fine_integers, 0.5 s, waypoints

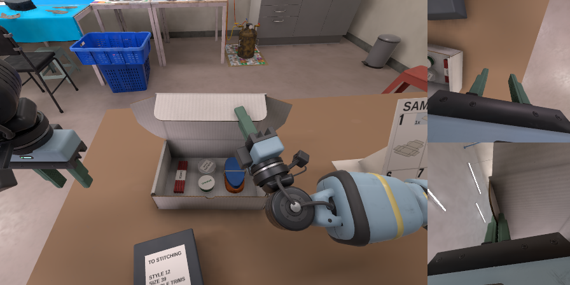R 542 -58 231, 89 34 30, 32 0 -95, 2. L 419 281 160, 1 0 -100, 0 100 0, 43. Base. Head 0 47. Camera 212 0 493, 68 0 -73, 0 -100 0
54155,-5766,23078,-11566,7037,-11244,203,41907,28115,16024,-33,31309,24,4328,0,0,0,-15,8194

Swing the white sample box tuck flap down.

54355,-5766,23278,-12224,7832,-10704,3502,41971,28096,16057,-33,31311,29,328,7,-20,-1,-16,8208
